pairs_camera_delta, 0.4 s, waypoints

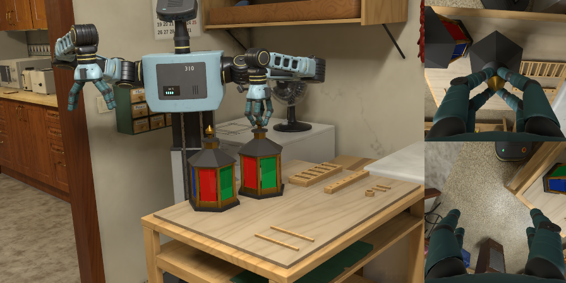R -384 -115 1578, 6 97 24, 99 -2 -13, 112, tips 19 -66 131, 19 66 131, -19 66 131, -19 -66 131. L 164 -68 1714, 6 97 24, 68 -21 70, 4, tips 19 11 130, 19 -9 130, -19 -6 130, -19 8 130. Base. Camera 616, -6 -97 -24

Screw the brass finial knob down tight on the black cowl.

R: position x=+0 y=+0 z=+0 rotation rx=+0.0 ry=+0.0 rz=+0.1 | L: position x=+0 y=-1 z=+0 rotation rx=-0.4 ry=-8.3 rz=-2.0 grip=+17 thumb thumb_x=+0 thumb_y=+8 thumb_z=+1 index index_x=+0 index_y=-10 index_z=+1 middle middle_x=+0 middle_y=-14 middle_z=+1 ring ring_x=+0 ring_y=+11 ring_z=+1 | base forward=+0 left=+0 turn_left=+0.0
